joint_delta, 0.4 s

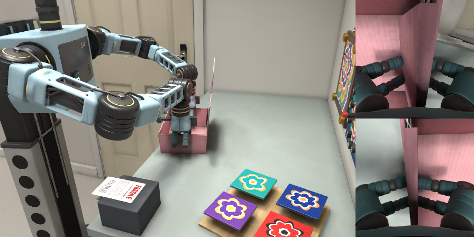R joints 69 14 -87 87 -110 87 164, 438 7 20, 0 0 -100, 2 100 0, 4, tips 19 -12 106, 19 8 102, -19 9 102, -19 -11 102. L joints 67 57 -87 106 -107 78 140, 441 241 7, 1 0 -100, 1 100 0, 25, tips 19 17 109, 19 -24 108, -19 -24 108, -19 18 109. Torso joints 696. Base. Camera 550 -852 517, -13 91 -40, 99 12 -5

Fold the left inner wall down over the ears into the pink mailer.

R493496494489497492492496t500504496i500494498m500494497r500509497 L499504501496502498492480t500491494i500515492m500515492r500487491 T499 B500500500
